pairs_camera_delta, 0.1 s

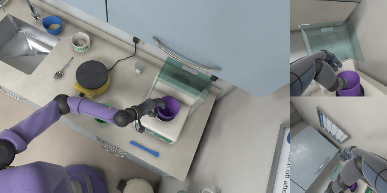R 5 367 453, -21 -93 29, 97 -17 17, 83, tips 17 -11 104, 26 92 107, 7 92 107. L 65 65 944, 55 27 79, -54 84 9, 31, tips 17 -17 106, 26 -64 106, 7 -64 106. Camera 1190, 12 -36 -92

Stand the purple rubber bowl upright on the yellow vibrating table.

R: position x=+0 y=+0 z=+0 | L: position x=+26 y=+15 z=+26 rotation rx=-2.6 ry=-5.1 rz=+2.2 grip=-1 thumb thumb_x=+0 thumb_y=+0 thumb_z=+0 index index_x=+0 index_y=+1 index_z=+1 middle middle_x=+0 middle_y=+0 middle_z=+0
